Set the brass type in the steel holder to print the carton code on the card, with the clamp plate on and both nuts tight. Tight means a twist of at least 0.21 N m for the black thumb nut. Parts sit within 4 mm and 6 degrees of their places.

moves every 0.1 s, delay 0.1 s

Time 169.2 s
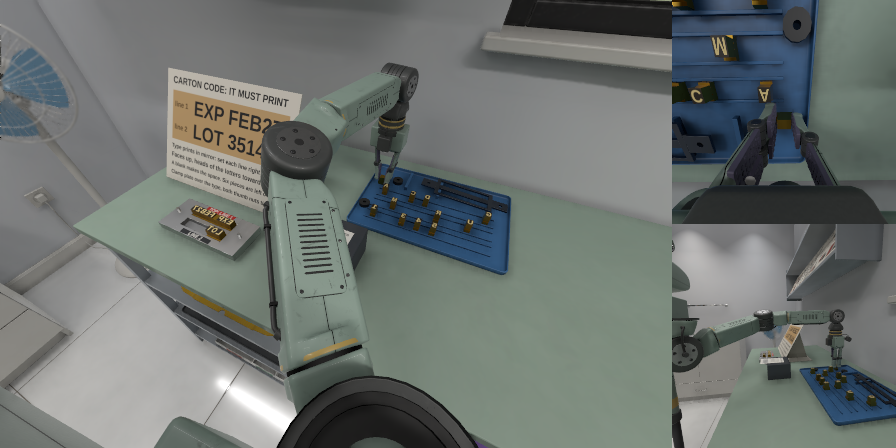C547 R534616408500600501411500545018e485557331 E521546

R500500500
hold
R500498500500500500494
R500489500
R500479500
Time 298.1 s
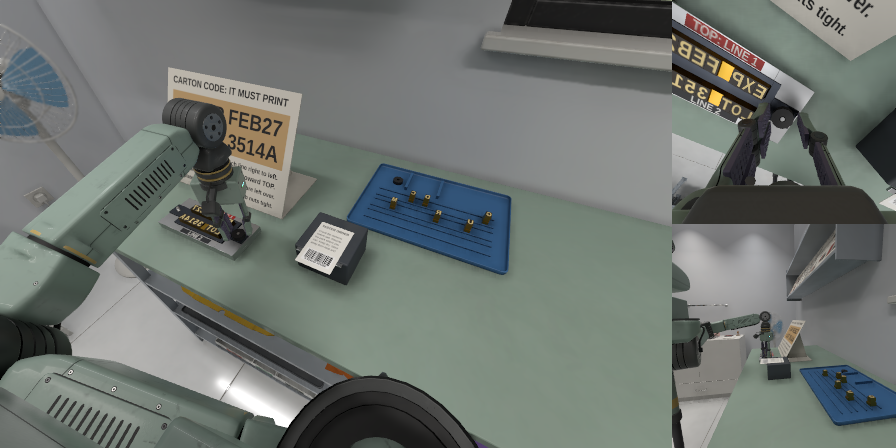C547 R444611352500600500600500507035e418568267 E521546

R507470504500491500500
R516473509500480500503
R525478514500468500500
R532483519500458500500
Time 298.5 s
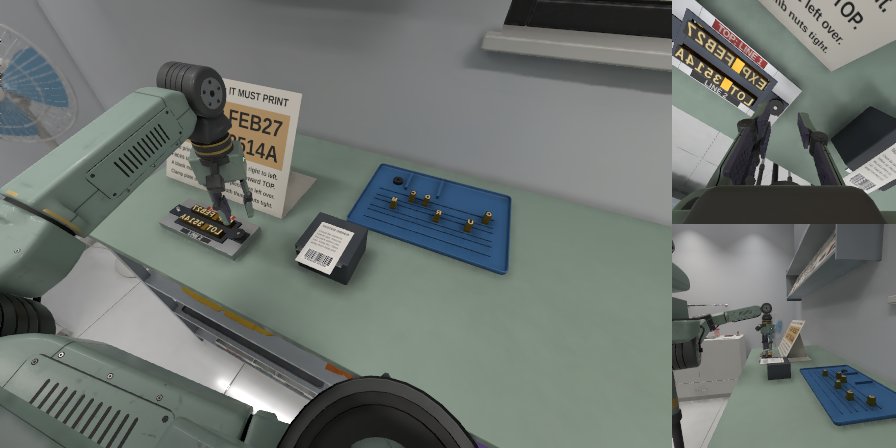C547 R448599355500600500596500527038e421558269 E521546

R537490522500451500500
R540495523500448499500
R541498523500447499500e520480527
R541499523500446500500
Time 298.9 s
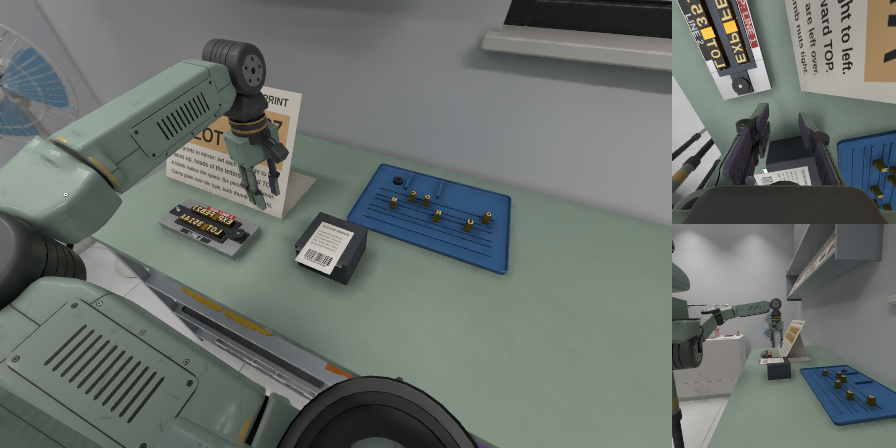C547 R464595364500600499557500582038e427549281 E521546

R541500523501446500500e520492530
R540500522501448500500e519499530
R540500522501447500500e521501531
R540500523500447500500e523502532
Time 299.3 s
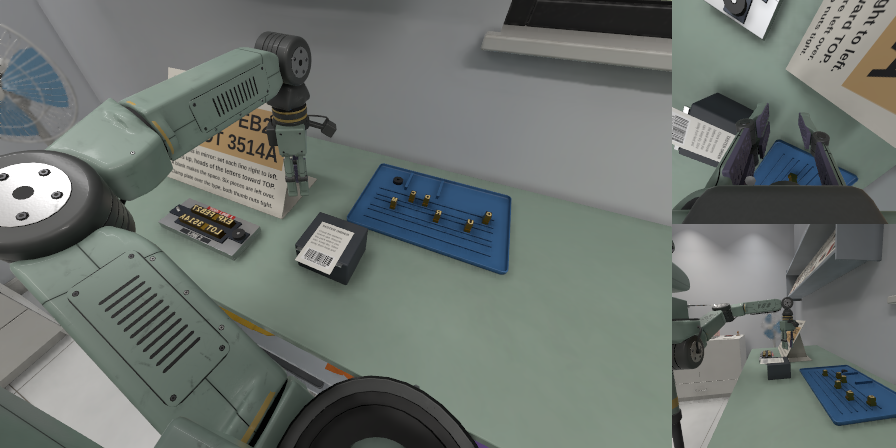C547 R481595373500600500483500599038e436545293 E521546

R540501523500447500500e525499529
R540500523501447500500e528497528
R540500522501447500500e528503528
R540500523501447500500e530502527
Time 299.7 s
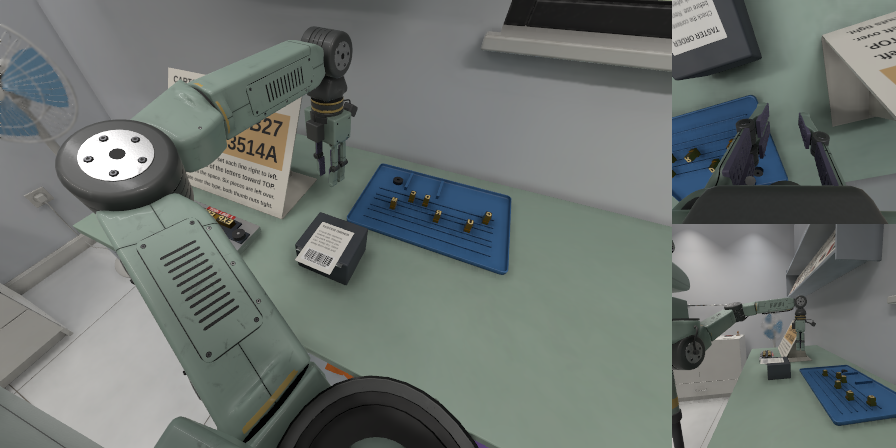C547 R498595383500600499420500560038e447544306 E521546

R541500523501446500500
R541501523501447500500
R541503523501446500500
R539508523501447500500
